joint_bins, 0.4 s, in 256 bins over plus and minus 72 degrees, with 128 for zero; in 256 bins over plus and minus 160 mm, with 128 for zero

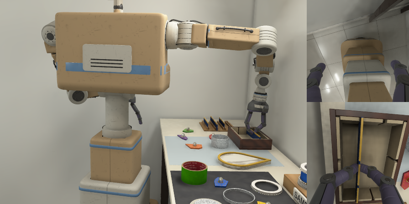R joints 79 92 -109 91 -61 5 -15, 203 -584 50, -3 9 -100, -24 97 9, 0, tips 0 -5 145, 0 8 146. L joints 18 -4 -57 99 32 -114 117, 281 38 37, 0 0 -100, 0 -100 0, 126, tips 0 75 146, 0 -74 147. Torso joints 557. Base. Camera -1252 -414 463, 96 20 -20, 20 -98 2

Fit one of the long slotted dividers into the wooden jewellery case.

125 126 126 126 133 129 128 0 128 128 128 128 128 128 128 128 128 128 128 128 128 255 128 128 128 128 128 128 128 128 128 128
